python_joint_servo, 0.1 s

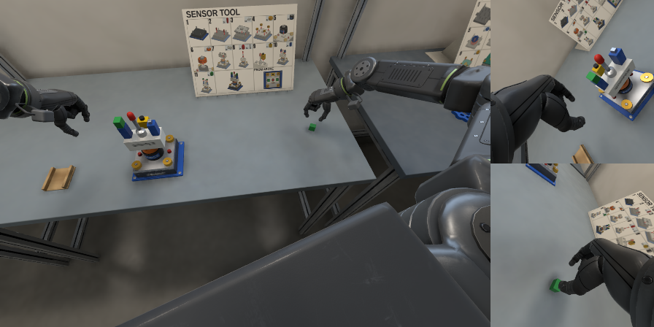R joints 91 75 -117 77 133 -42 -64, 505 -448 74, -1 0 -100, 73 68 -1, 21, tips 13 14 104, 13 60 105, 5 36 62, -8 34 55, -18 33 49. L joints 98 53 -97 102 75 -56 22, 580 200 225, 5 11 -99, -86 50 2, 21, tips 13 -16 104, 13 -63 105, 5 -37 61, -8 -33 53, -18 -34 48. Torso joints 746. Base. Head -23 57. Camera 118 -28 583, 50 -21 -84, -39 -92 0
right.servo_j([1.587, 1.301, -2.039, 1.351, 2.315, -0.736, -1.118])
right.gripper.move(0.021)
right.move_thumb(0.013, 0.014, 0.104)
right.move_index(0.013, 0.060, 0.105)
right.move_middle(0.005, 0.036, 0.062)
right.move_ring(-0.008, 0.034, 0.055)
right.move_little(-0.018, 0.033, 0.049)
left.servo_j([1.707, 0.928, -1.694, 1.773, 1.314, -0.980, 0.379])
left.gripper.move(0.021)
left.move_thumb(0.013, -0.016, 0.104)
left.move_index(0.013, -0.063, 0.105)
left.move_middle(0.005, -0.037, 0.061)
left.move_ring(-0.008, -0.033, 0.053)
left.move_little(-0.018, -0.034, 0.048)
torso.move(0.746)
base.move(0.000, 0.000, 0.000)
head.move(-0.399, 0.998)

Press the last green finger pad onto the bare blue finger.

right.servo_j([1.504, 1.257, -2.000, 1.215, 2.443, -0.803, -1.329])
right.gripper.move(0.022)
right.move_thumb(0.012, 0.015, 0.104)
right.move_index(0.012, 0.063, 0.105)
right.move_ring(-0.009, 0.034, 0.055)
right.move_little(-0.018, 0.033, 0.050)
left.servo_j([1.631, 1.066, -1.657, 1.668, 1.655, -0.884, -0.124])
left.gripper.move(0.020)
left.move_index(0.013, -0.062, 0.105)
left.move_middle(0.005, -0.036, 0.062)
left.move_ring(-0.008, -0.033, 0.055)
left.move_little(-0.018, -0.033, 0.049)
